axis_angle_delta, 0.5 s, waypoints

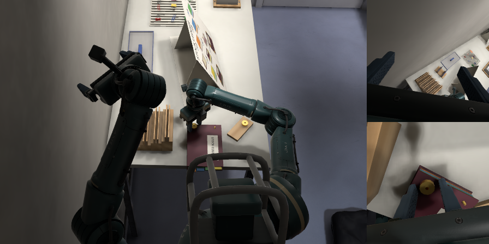R 526 -258 49, 1 0 -100, 12 -99 0, 38. L 411 91 651, 85 4 -52, 16 -97 17, 110. Base. Camera -208 305 1331, 48 -34 -81, -55 -83 1

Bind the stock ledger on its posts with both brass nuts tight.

right position: -0.1 0.0 0.0; rotation: 0.01 -0.02 -1.00 17.7; gripper: 1.7
